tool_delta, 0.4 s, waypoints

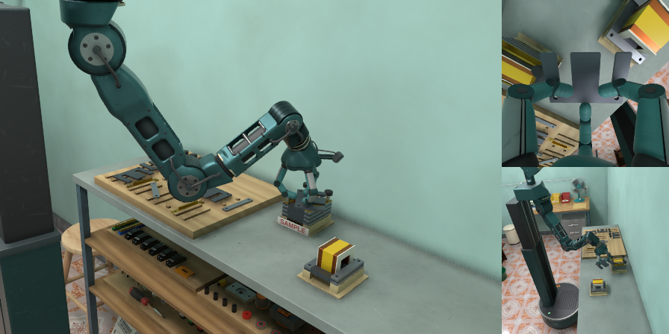R 153 519 1123, 7 100 0, -63 4 -78, 34, tips 0 -29 138, 26 15 137, -14 8 136. Base. Camera 665, 2 36 93, 100 -5 0

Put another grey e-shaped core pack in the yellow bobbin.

R535547558495499559485t500520486i478484483m518488486 B500500500
